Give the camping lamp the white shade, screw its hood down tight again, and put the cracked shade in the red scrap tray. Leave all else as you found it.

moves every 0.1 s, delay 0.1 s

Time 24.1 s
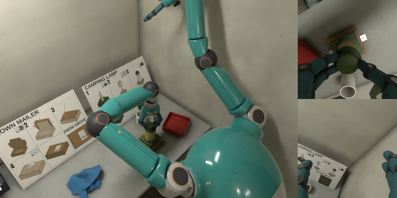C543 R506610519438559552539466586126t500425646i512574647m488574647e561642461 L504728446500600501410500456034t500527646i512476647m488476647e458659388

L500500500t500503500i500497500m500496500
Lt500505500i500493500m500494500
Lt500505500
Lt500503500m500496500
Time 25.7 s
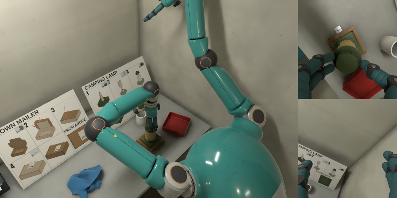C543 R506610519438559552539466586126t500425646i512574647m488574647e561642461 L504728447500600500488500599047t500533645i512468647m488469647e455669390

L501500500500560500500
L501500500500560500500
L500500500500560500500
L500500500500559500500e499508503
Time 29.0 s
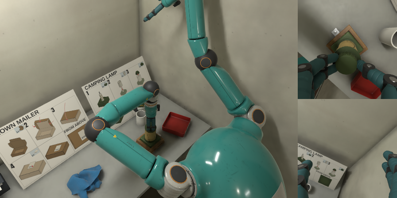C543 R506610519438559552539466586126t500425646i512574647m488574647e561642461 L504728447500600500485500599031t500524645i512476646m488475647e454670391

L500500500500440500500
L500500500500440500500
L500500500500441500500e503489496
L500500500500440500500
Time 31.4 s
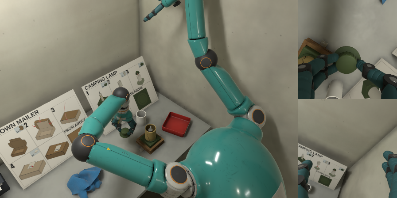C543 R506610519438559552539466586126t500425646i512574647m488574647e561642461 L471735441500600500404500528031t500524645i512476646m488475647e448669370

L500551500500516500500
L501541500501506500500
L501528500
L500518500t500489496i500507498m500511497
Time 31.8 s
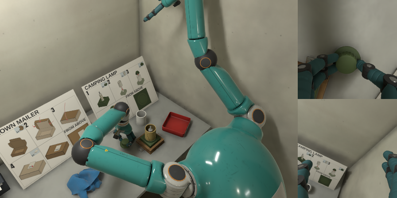C543 R506610519438559552539466586126t500425646i512574647m488574647e561642461 L471756441500600500412500547031t500524645i512476646m488475647e445679373

L500509500t500496499i500502499m500504499
L500503500t500501500i500499500m500499500
Lt500502500i500498500m500498500
Lt500503500i500497500m500497500
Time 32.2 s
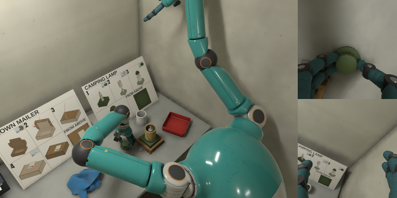C543 R506610518438559552539466586126t500425646i512574647m488574647e561642461 L471759441500600501412500547034t500526645i512475646m488474647e445681373

Lt500504500i500496500m500496500
Lt500511500i500490500m500491500
Lt500509500
hold
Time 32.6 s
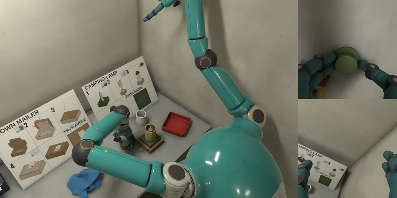C543 R506610519438559552539466586126t500425646i512574647m488574647e561642461 L471759441500600500412500547051t500535645i512467646m488467647e445682373

L500500500i500497501
L500496500t500505501i500494501m500494500
L500485500t500512500i500489500m500488500
L500474500500506500500i500490500
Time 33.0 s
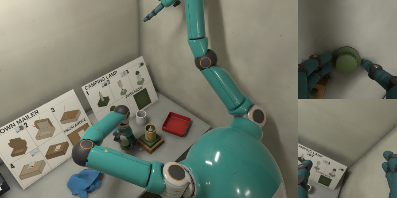C543 R506610519438559552539466586126t500425646i512574647m488574647e561642461 L471758441500600500412500547060t500539646i512462647m488462647e445681373

L500466500502523501500t500507500m500493500e502483490
L500463500505538501500
L502465499505545501500
L503470499505546502500
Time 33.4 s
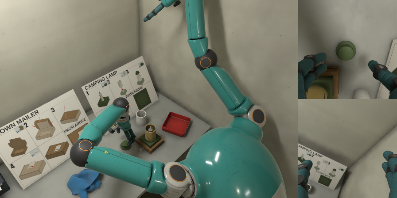C543 R506610519438559552539466586126t500425646i512574647m488574647e561642461 L471743441500600505437496578077t500548646i512454647m488453647e445675369

L505474500505546504500
L508476500506547505500
L512479499506546505500e502493493
L515482499505546506500
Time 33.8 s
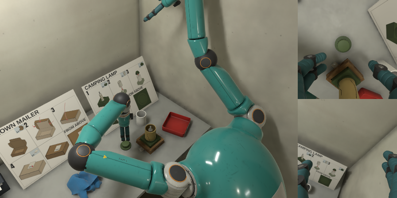C543 R506610519438559552539466586126t500425646i512574647m488574647e561642461 L474731441501599514511486598077t500548646i512454647m488453647e445673363

L518484499505546507500
L520487499506546508500
L522489499506546509500e501497499
L524492499506545510500e501496500
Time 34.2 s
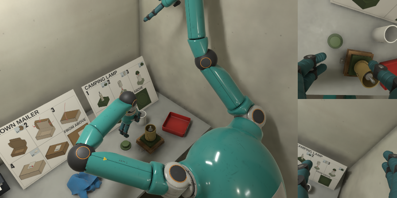C543 R506610519438559552539466586126t500425646i512574647m488574647e561642461 L482725440501598521566483573077t500548646i512454647m488453647e445672362

L528494499506545511500e501497504
L531496499505544511500e502498510
L534500501505539510500e503498515
L534505503505531509500
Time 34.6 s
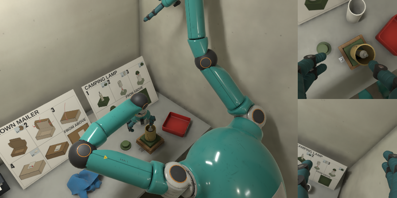C543 R506610519438559552539466586126t500425646i512574647m488574647e561642461 L496723440502596530600496508077t500548646i512453647m488453647e447670367

L524511504503517505500
L513514505
hold
hold
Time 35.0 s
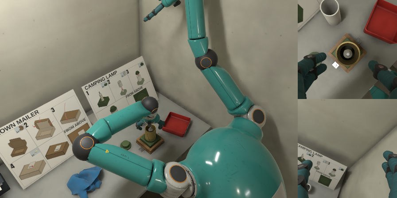C543 R506610519438559552539466586126t500425646i512574647m488574647e561642461 L504727442502595532600500493077t500548646i512453647m488453647e447671372

L500500500
hold
L500502501
L500506503
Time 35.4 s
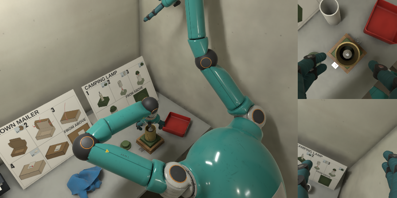C543 R506610519438559552539466586126t500425646i512574647m488574647e561642461 L504727442502595532600500493077t500548646i512453647m488453647e447671373

L501510505
L501513506
L501515506t500494500i500506500m500505500
L501515506t500487500i500512500m500512500
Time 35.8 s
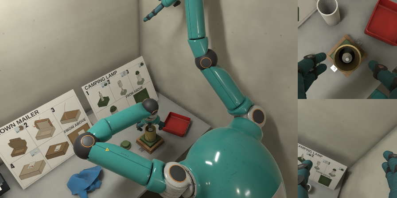C543 R506610519438559552539466586126t500425646i512574647m488574647e561642461 L504732444502595532600500493077t500548646i512454647m488453647e447674375

L500515505i500512500
L500513504t500489500i500512500m500512500
L500509503t500489500i500511500m500512500
L500505501t500497499i500502499m500502499
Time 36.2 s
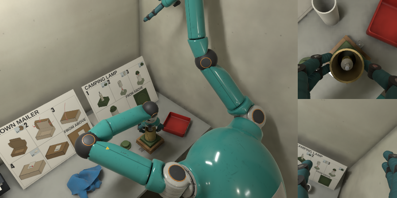C543 R506610519438559552539466586126t500425646i512574647m488574647e561642461 L504738447502595532600500493051t500535646i512467647m488466647e447677378

Lt500491498i500505499m500505499
L500502500499500500500t500485496i500509498m500509498
Lt500485496i500510498m500511498
Lt500484496i500513498m500513498
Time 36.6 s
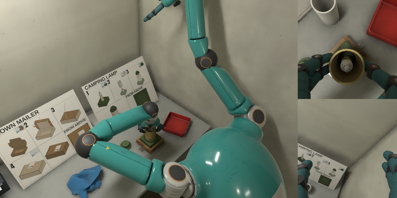C543 R506610519438559552539466586126t500425646i512574647m488574647e561642461 L504738447502595531600500493049t500534645i512467646m488466646e447678379

L500499500
L500492500e501493498
L500482500e502488496
L500471500e503485495
L500461500e504482494
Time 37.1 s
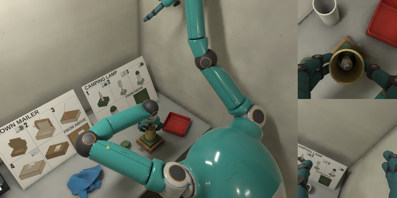C543 R506610519438559552539466586126t500425646i512574647m488574647e561642461 L504735447502595531600500493049t500533645i512467647m488467647e448675378

L501453501e506479495
L506453505500501500500e509480503
L519463515e515481520
L531477524500502500500e521484535
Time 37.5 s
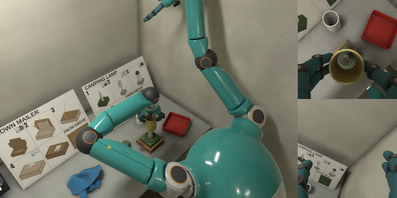C543 R506610518438559552539466586126t500425646i512574647m488574647e561642461 L505716447503595531600500493049t500533645i512467647m488467647e450667377

L539492530500502500500e525489543
L541503531500502500500
L540511530500503500500
L538519529501503500500
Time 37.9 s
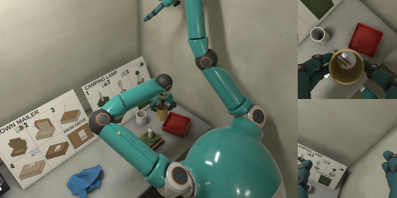C543 R506610519438559552539466586126t500425646i512574647m488574647e561642460 L521711459503595531599500490049t500533645i512467647m488467647e461662394

L534529526501502500500
L529536521500502500500
L521539516501502500500e515516523
L515537511e510516517
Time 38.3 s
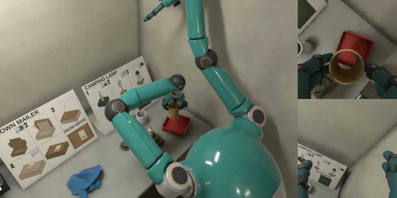C543 R506610519438559552539466586126t500425646i512574647m488574647e561642461 L537725471504595530599500486049t500533645i512467647m488467647e473668413

L509529507e506513511
L505519504
L502509501500500499500
hold
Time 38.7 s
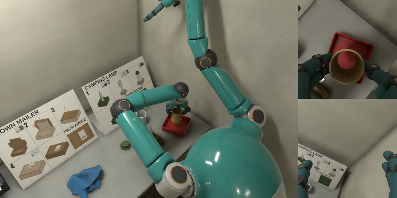C543 R506610519438559552539466586126t500425646i512574647m488574647e561642461 L541735474504595531599500485049t500533645i512467647m488467647e475672416

hold
hold
L500509500
L500519500
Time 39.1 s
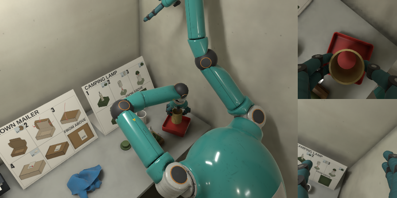C543 R506610519438559552539466586126t500425646i512574647m488574647e561642461 L541736474505595531599500485049t500533645i512467647m488467647e475673416

L501524500
L501522500
L500517499
L500512500t500488498i500509498m500510498
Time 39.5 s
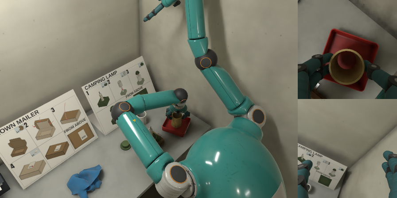C543 R506610519438559552539466586126t500425646i512574647m488574647e561642461 L541745474505595531599500485049t500533645i512467647m488467647e475678418

L500506500t500496500i500503500m500503500
L500503500t500501500i500499500m500499500
Lt500502500i500498500m500498500
Lt500503500i500497500m500496500
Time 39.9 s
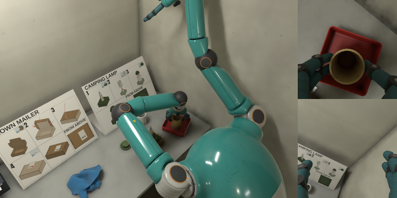C543 R506610519438559552539466586126t500425646i512574647m488574647e561642461 L541748474505595531599500485051t500535646i512467647m488466647e475679418

Lt500504500i500496500m500496500
Lt500508500i500491500m500492500
Li500493500m500494500
hold
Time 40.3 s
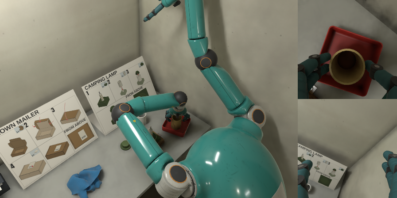C543 R506610519438559552539466586126t500425646i512574647m488574647e561642461 L541748474505595531599500485066t500542646i512459647m488459647e475680419

hold
L500487500t500505500i500495500m500495500
L499473500
L497459500500497500500
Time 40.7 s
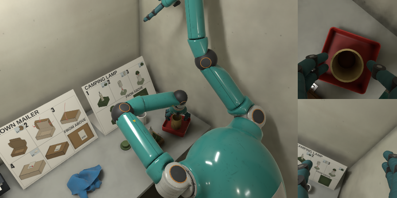C543 R506610519438559552539466586126t500425646i512574647m488574647e561642461 L541743474505595531599500485075t500547646i512455647m488455647e474677418

L492452501500494500500e500472489
L477457501500491500500e494473483
L461469502500489501500e484485479
L450487502500487500500e478496477
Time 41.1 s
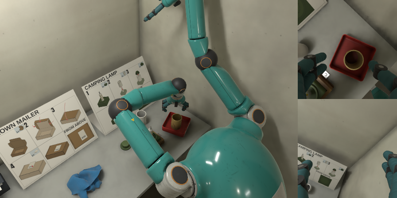C543 R506610519438559552539466586126t500425646i512574647m488574647e561642461 L531725475501595532600500498077t500548645i512453647m488453647e471667411

L445503503500487500500e476505478
L444512503500487500500e476511479
L445515504500488501500e479510480
L449518505501491501500
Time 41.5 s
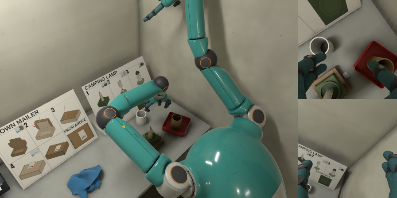C543 R506610519438559552539466586126t500425646i512574647m488574647e561642461 L510728476496595531599500515078t500548645i512453647m488453647e463669403

L456520505501494500500
L469521505500497500500
L484518506
L495510504
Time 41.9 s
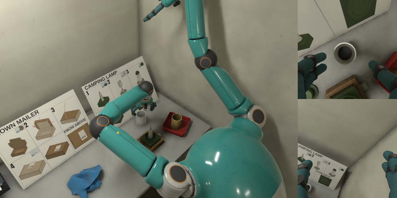C543 R506610519438559552539466586126t500425646i512574647m488574647e561642461 L493737478493595531597500522078t500548645i512453647m488453647e456676398

L499503501
hold
hold
L500506502
L499511503
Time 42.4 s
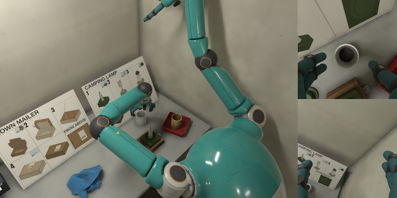C543 R506610519438559552539466586126t500425646i512574647m488574647e561642461 L492738479493595531597500522078t500548645i512453647m488453647e456677398

L499514504
L499514504t500495500i500504500m500504500
L499516504t500487500i500512500m500512500
L498515504
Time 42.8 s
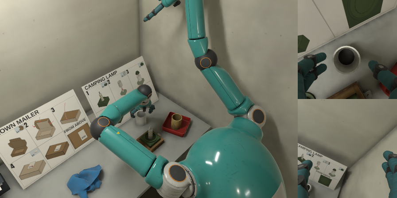C543 R506610519438559552539466586126t500425646i512574647m488574647e561642461 L492743480493595531597500522076t500547646i512454647m488454647e456680399

L499513504t500489500i500512500m500512500
L499511503t500489500i500512500m500512500
Lt500497499i500503499m500503499
L500502500t500491498i500505499m500506499
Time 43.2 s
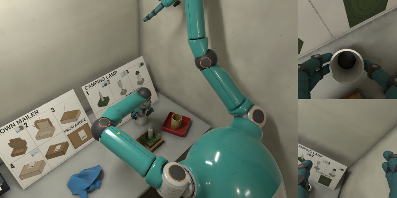C543 R506610519438559552539466586126t500425646i512574647m488574647e561642461 L491749482493595532597500522050t500535646i512467647m488466647e456683401

Lt500485496i500508498m500510498
Lt500484496i500510498m500511498
L500499500t500484497i500512498m500513498
L500489499
L500474499
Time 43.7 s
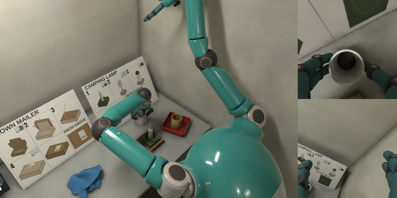C543 R506610519438559552539466586126t500425646i512574647m488574647e561642461 L492749482493595531597500522049t500533645i512467646m488466647e457683401

L501458496501502500500
L503449491500505500500e500473487
L505445486500509500500e500471484
L506445483500510500500
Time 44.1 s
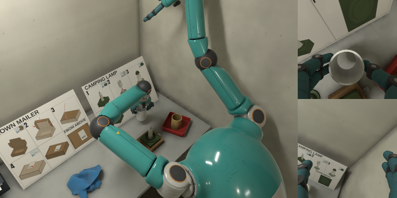C543 R506610519438559552539466586126t500425646i512574647m488574647e561642461 L492730479495594532599500517049t500533645i512468646m488466647e456672395

L508451475499511500500
L512458466499511500500
L516473456500510500500
L518488451500509500500
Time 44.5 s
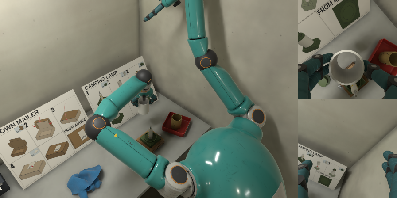C543 R506610519438559552539466586126t500425646i512574647m488574647e561642461 L496712469499595533600500503049t500533645i512468646m488466647e455666388

L515505455499506500500e491497472
L512517464499503499500e492502478
L509529477e493508488
L505536488499501500500e493513497
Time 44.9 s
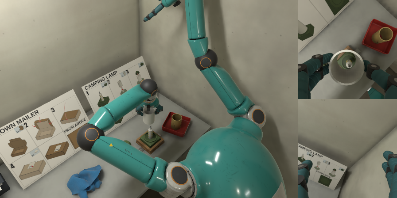C543 R506610519438559552539466586126t500425646i512574647m488574647e561642461 L503713449502594533600500493049t500533645i512468646m488466647e450665375

L502539495e494516503
L501538499e494516504
L500533500e495515504
L500525499e497510503
